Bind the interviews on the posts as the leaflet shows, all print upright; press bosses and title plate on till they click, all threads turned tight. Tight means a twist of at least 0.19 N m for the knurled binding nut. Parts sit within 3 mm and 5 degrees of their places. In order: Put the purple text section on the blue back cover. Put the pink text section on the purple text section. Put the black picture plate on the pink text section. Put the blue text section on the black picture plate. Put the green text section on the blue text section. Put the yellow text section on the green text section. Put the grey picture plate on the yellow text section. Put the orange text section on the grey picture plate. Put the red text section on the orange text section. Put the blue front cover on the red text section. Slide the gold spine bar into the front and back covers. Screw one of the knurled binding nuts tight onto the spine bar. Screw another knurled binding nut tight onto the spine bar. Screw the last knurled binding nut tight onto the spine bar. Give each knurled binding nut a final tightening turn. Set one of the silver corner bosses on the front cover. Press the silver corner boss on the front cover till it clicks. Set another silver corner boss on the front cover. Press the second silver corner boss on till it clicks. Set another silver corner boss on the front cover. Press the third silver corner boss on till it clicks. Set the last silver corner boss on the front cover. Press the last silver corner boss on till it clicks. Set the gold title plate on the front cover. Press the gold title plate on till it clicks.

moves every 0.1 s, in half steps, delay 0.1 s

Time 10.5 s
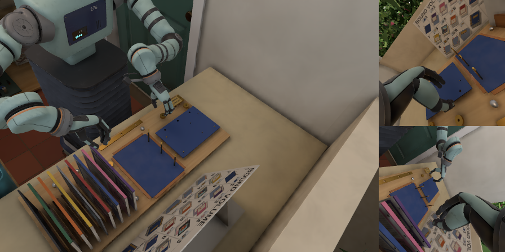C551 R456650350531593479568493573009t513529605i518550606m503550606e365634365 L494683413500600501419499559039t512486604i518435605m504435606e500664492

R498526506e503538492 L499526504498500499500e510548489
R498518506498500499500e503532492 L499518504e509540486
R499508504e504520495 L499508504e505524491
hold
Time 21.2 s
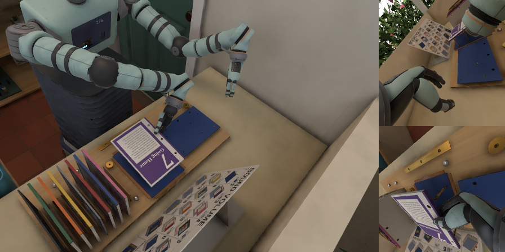C551 R491686388464495407494600496001t513532605i519545605m505546605e451633404 L557672436500600500508500600039t512486604i518435605m504435606e510667491

R496494499497500497500t505530484m499490495
R496494499494500495500
R497498500492500494500
R497500500491500492500
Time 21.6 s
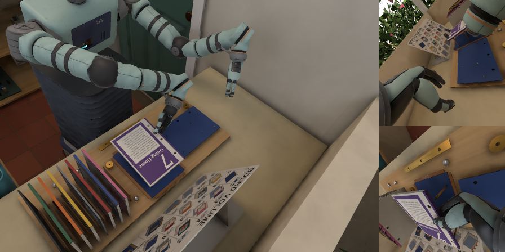C551 R491686388464493407496600494001t513532605i519545605m504546605e451632404 L557672436500600500508500600039t512486604i518435605m504435606e510667491

hold
hold
hold
R496506499494500498500
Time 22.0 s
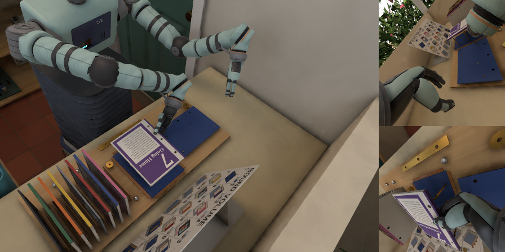C551 R491686388463491407500600491001t513532605i519545605m504546605e451632404 L557672436500600500508500600039t512486604i518435605m504435606e510667491

R496514499489498494500
R497516500
R497516500500498497500
R497516500514498493500
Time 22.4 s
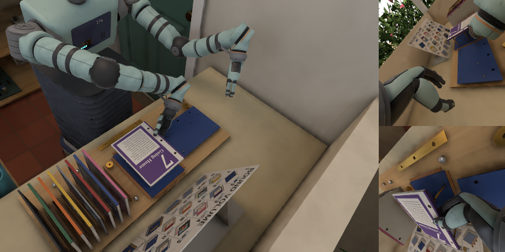C551 R491689388464488408502599486001t513532605i519545605m504546605e451634405 L557672436500600500508500600039t512486604i518435605m504435606e510667491

R497518500526500488500m500491496
R496518499536500485500
R496516499540500483500
R494514498534500484500
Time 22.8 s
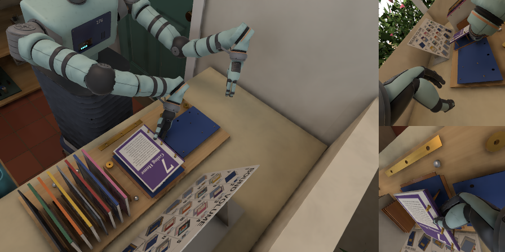C551 R491695388464508407510599504001t514532605i519545605m503546605e448636398 L557672436500600500508500600039t512486604i518435605m504435606e510667491

R495510496526500488500
R497504497514500493500
R496500499504500498500
R496498499
